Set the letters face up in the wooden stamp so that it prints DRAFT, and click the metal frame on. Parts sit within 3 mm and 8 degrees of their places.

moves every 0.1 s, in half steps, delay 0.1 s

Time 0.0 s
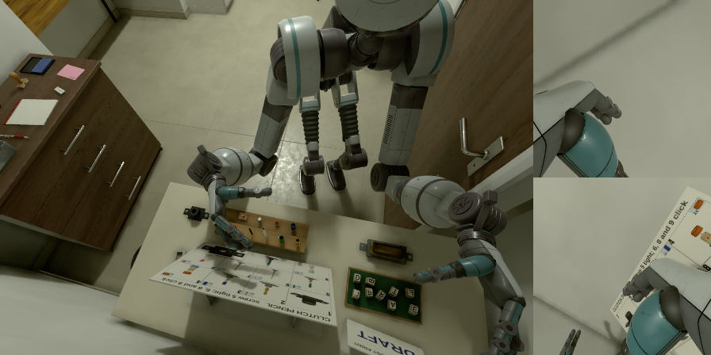C562 R480657309594487468467494406119t521486652i530630654m506630655e470761410 L573637256413488453451519585119t521513652i530370654m506370654e598742373

hold
B498497500
B492490500
B485481500
B480474499
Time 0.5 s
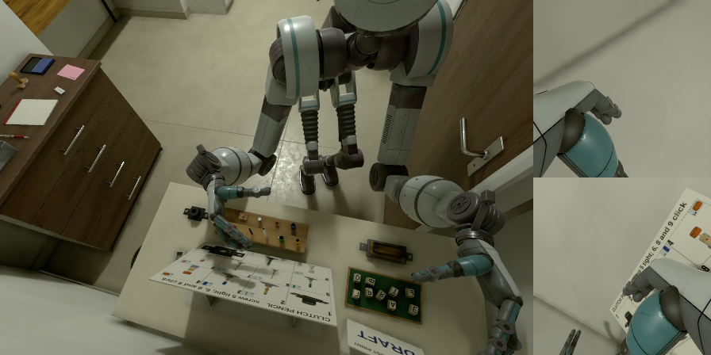C562 R478657310594487468467494406119t521486652i530630654m506630655e469761411 L571638257413488453451518585119t521513652i530370654m506370654e596742374

B478472499
B480474499
B485481500
B492490500
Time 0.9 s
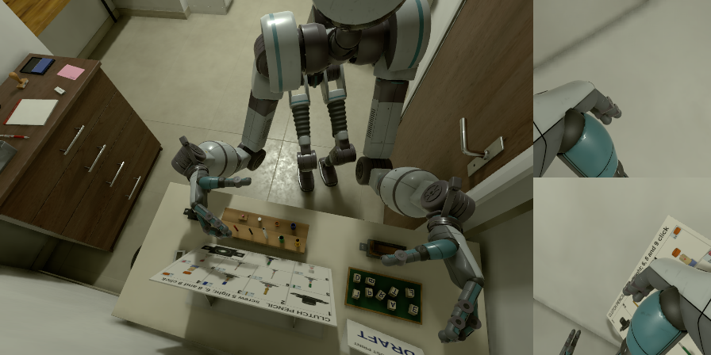C562 R465657317594487468467494406119t521486652i530630654m506630655e457761418 L557637265413488453451519585119t521513652i530370654m506370654e585742381

hold
hold
hold
hold
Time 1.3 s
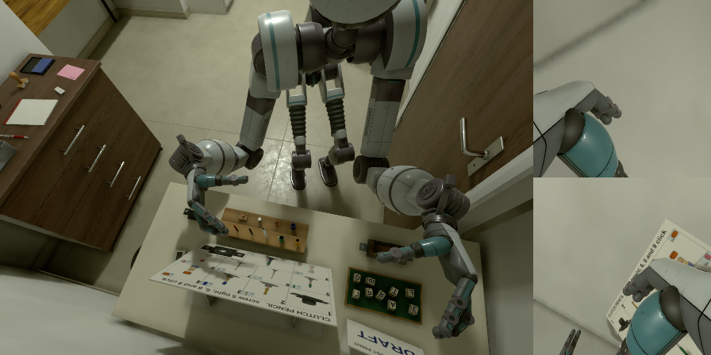C562 R464657318594487468467494406119t521486652i530630654m506630655e455761420 L557638265413488453451518585119t521513652i530370654m506370654e582742383

hold
hold
hold
hold
R500496500e490496507 L500496500
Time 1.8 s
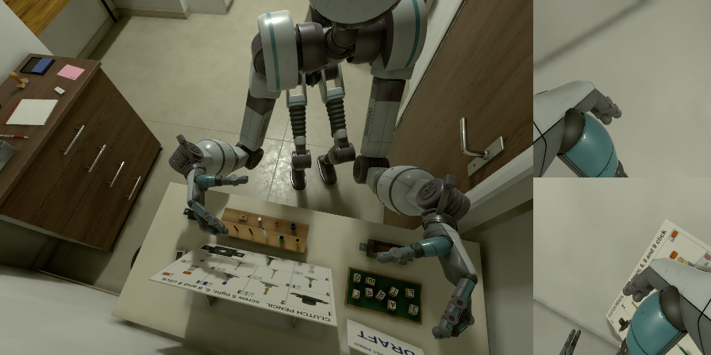C562 R464657318594487468467494406119t521486652i530630654m506630655e455761420 L557637265413488453451519585119t521513652i530370654m506370654e582742382

R499488501e474484519 L499488501e500488500
R499478501e461472529 L499476501e501478501
R500470503e463462530 L500466503e501468501
R501462501e466454528 L501460501e503460503
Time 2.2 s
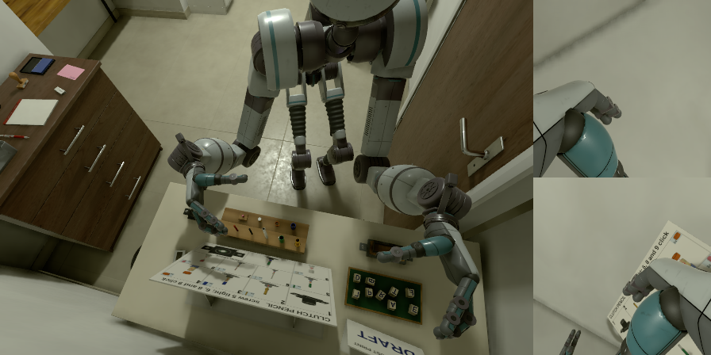C562 R464654318594487468467494406119t521486652i530630654m506630655e450758423 L556635265413488453451519585119t521513652i530370654m506370654e582740382

R500454500e466448525 L501452501e501454501
R500446500e463444519 L500446500e501448499
R500442500e462442515 L500442500e500446494
R500448500e473446512 L500448500499500499500e501450499
